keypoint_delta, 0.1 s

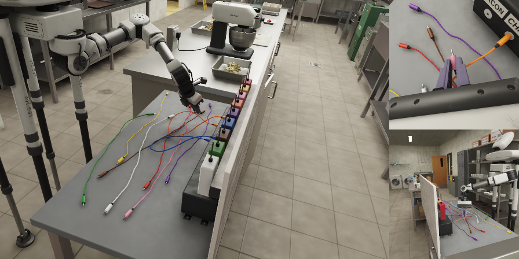R 66 641 1152, 37 86 35, 66 1 -75, 10. Base. Camera 717, 5 55 84, 100 -9 0

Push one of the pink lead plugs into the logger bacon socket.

R507500513524500478505500488 B500500500
